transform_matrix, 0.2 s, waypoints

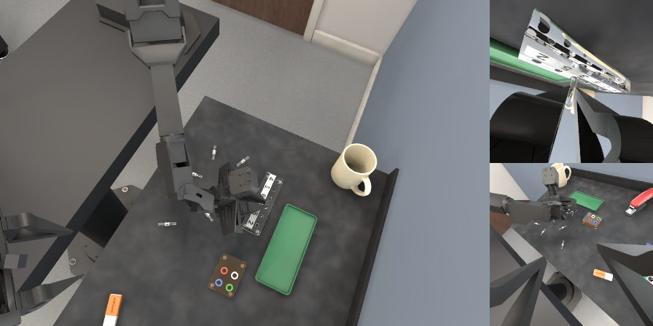R 314 -156 1039, 44 54 -71, 76 -65 -2, 66. L 533 114 847, 73 43 -53, -50 87 2, 7. Camera 547 -148 1544, -12 43 -89, 90 42 8
right matrix: 0.476 0.760 0.442 0.314 0.533 -0.649 0.543 -0.156 0.699 -0.023 -0.714 1.039; gripper: 0.066
left matrix: -0.464 -0.496 0.734 0.533 -0.249 0.868 0.430 0.114 -0.850 0.017 -0.526 0.847; gripper: 0.007

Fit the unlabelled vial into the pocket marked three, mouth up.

right matrix: 0.477 0.760 0.441 0.314 0.532 -0.649 0.543 -0.156 0.699 -0.025 -0.714 1.039
left matrix: -0.466 -0.496 0.732 0.532 -0.246 0.868 0.431 0.115 -0.850 0.021 -0.527 0.844; gripper: 0.002
